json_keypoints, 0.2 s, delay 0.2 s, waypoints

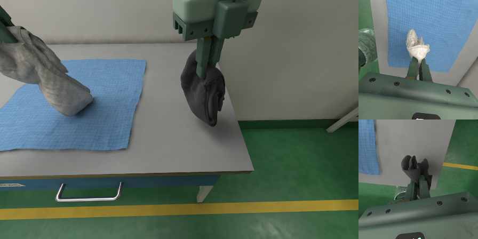R 513 -51 320, 4 0 -100, 37 -93 2, 8. L 563 320 364, 9 0 -100, 100 -1 9, 7. Base. Head 0 52. Camera 265 0 481, 62 0 -79, 0 -100 0
{"right": {"points": [507.7, -50.4, 439.7, 507.9, -37.7, 319.5, 518.2, -63.8, 320.1]}, "left": {"points": [552.2, 319.9, 483.3, 576.3, 319.9, 365.0, 549.4, 320.2, 362.6]}, "base": [0.0, 0.0, 0.000], "head": [-0.001, 0.907]}

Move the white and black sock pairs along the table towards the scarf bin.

{"right": {"points": [519.5, -40.3, 437.7, 518.3, -28.5, 317.6, 531.9, -49.1, 318.0]}, "left": {"points": [552.2, 319.9, 495.3, 572.9, 320.0, 376.7, 552.8, 320.2, 374.9]}}
